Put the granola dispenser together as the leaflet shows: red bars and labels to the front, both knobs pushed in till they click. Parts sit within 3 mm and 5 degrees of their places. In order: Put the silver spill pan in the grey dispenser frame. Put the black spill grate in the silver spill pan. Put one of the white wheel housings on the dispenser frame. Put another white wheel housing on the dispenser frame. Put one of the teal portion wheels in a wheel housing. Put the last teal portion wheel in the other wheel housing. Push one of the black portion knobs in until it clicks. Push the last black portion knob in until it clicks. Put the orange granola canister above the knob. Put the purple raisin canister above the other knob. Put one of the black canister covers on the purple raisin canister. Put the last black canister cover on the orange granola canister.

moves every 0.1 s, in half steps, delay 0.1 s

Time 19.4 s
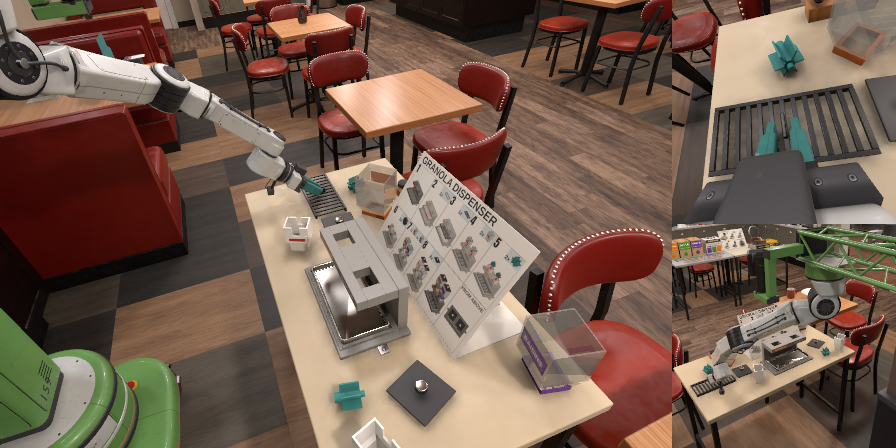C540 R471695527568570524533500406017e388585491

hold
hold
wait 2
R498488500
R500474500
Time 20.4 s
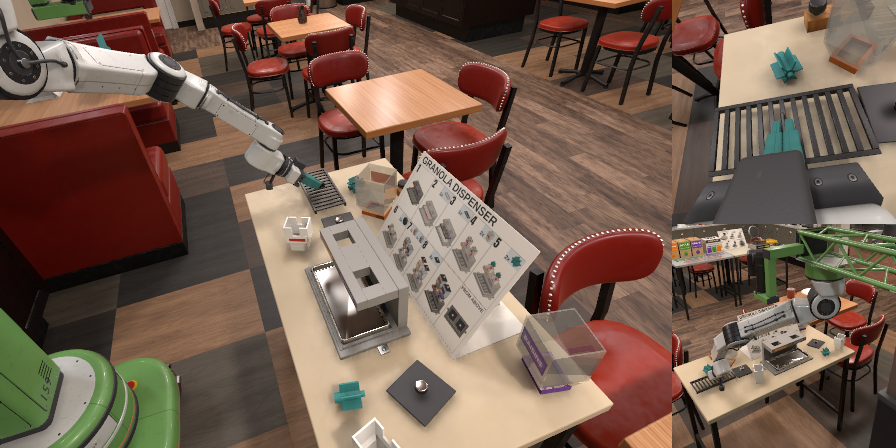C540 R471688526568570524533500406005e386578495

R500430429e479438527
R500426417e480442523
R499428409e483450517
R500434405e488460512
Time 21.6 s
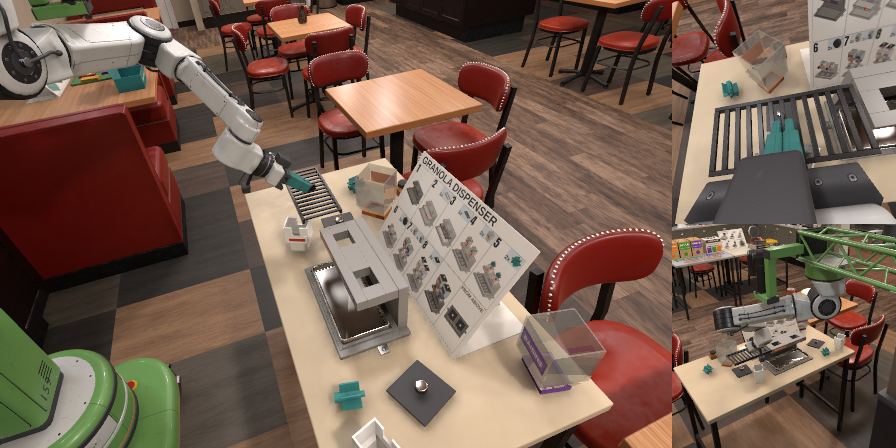C540 R470654469567570524533500406005e384561501

R499500382e552556466
R499500382e555556463
R499500382e561558453
R499498382e562558445
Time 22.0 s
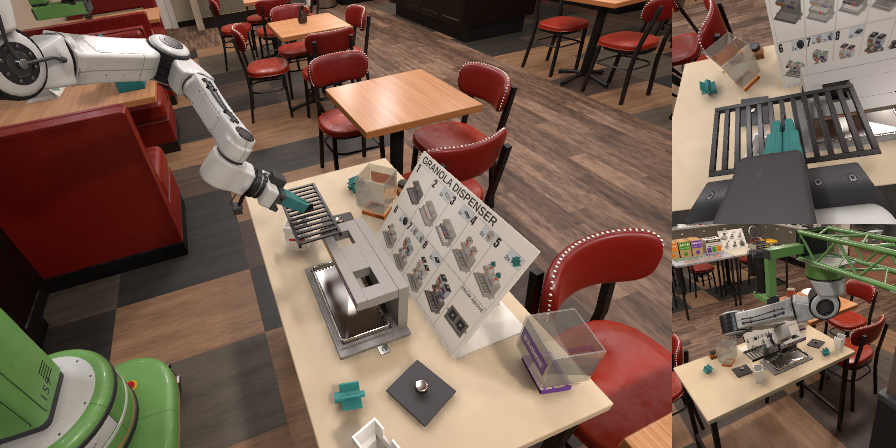C540 R470653445568569524533500406005e394571494

R499498384e563558438
R499500384e560558431
R499504382e560558423
R500514389e554556418
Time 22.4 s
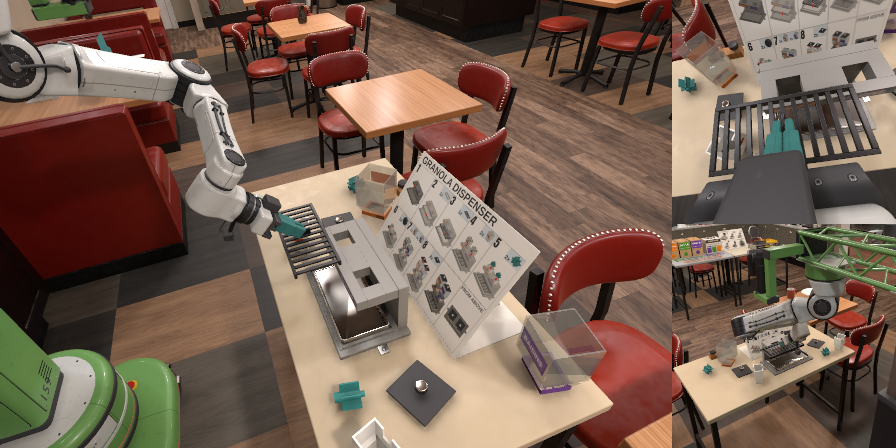C540 R470653420568569524533500406005e407583482

R499550419e532556430
R500586453e507554446
R500602476e493550458
R499600484e490544464
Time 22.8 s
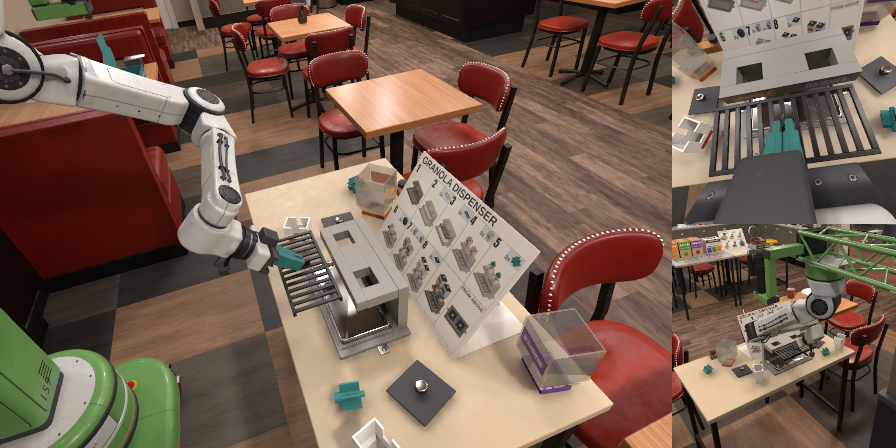C540 R470663403568569524534500406005e414595467

R501586492e491536470
R511566498e494526475
R529540507e503510484
R546520516e512496492
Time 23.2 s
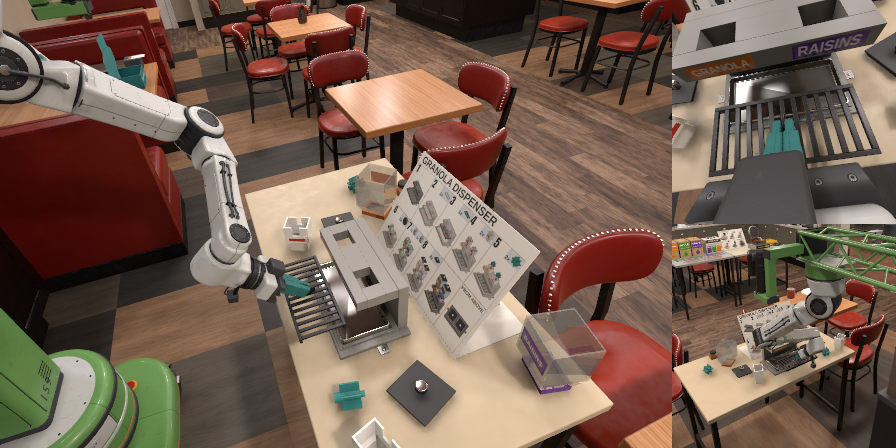C540 R471681401568569524533500406005e412603460

R555506521
R557500522
R560500520
R558502520
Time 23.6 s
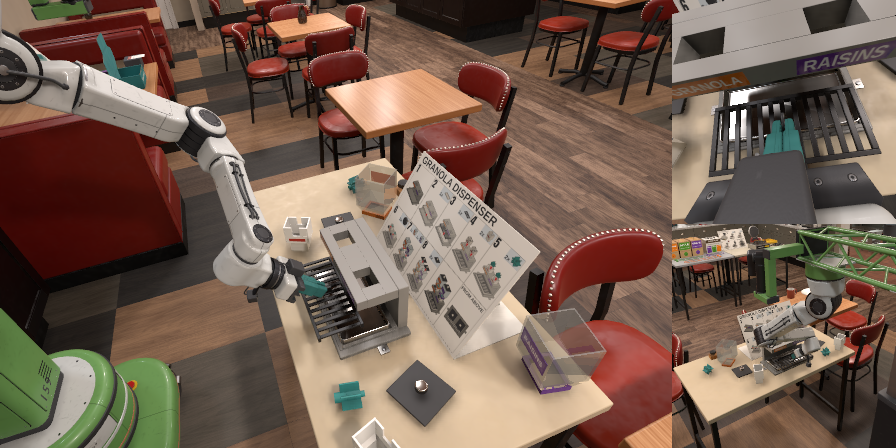C540 R481684405568569524533500406005e415602459

R550504518e520488491
R540506517
R523504508
hold
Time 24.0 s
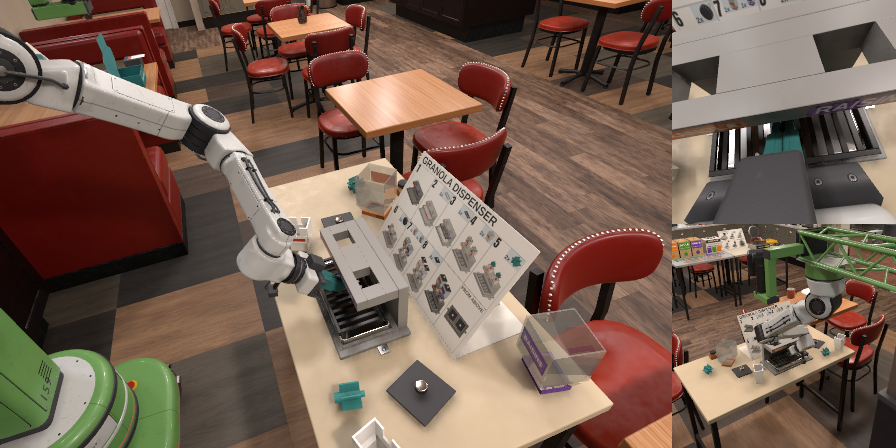C540 R492685408568569524533500406005e418600457

hold
hold
R500502500
R502504500500498500500
R502508500
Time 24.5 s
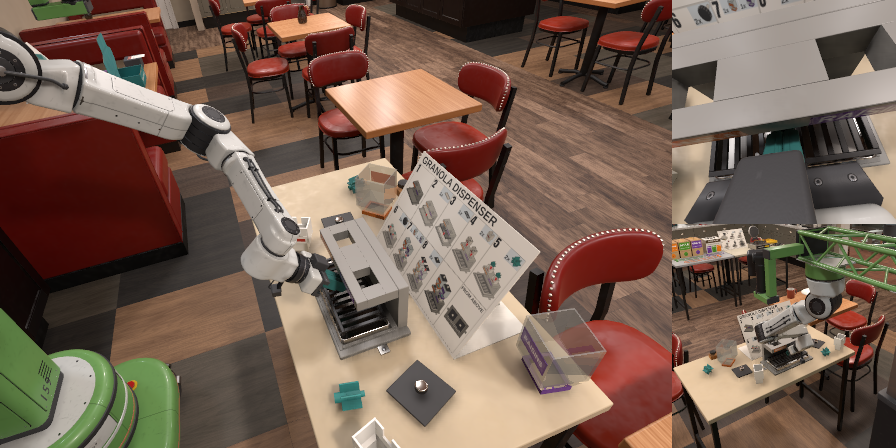C540 R493685409568569524533500406005e418600457

R500510500
R498512498
R498512498
R498510500
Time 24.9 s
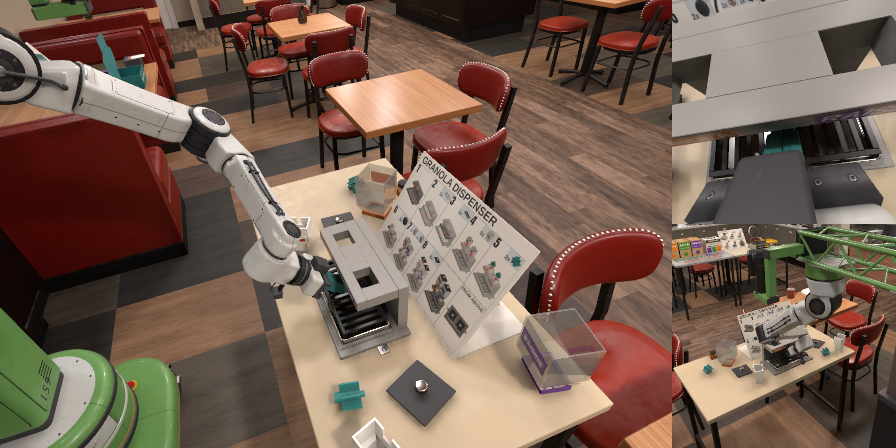C540 R493687409568569525534500406005e418601456

R500510500
R500510500
R500512500
R500508500
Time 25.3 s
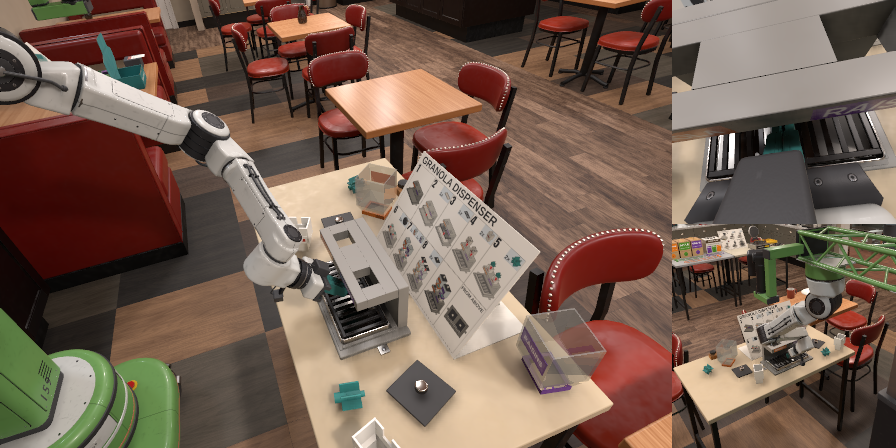C540 R493690409568569524534500406005e418602454

hold
hold
hold
R498500500502500500514
hold
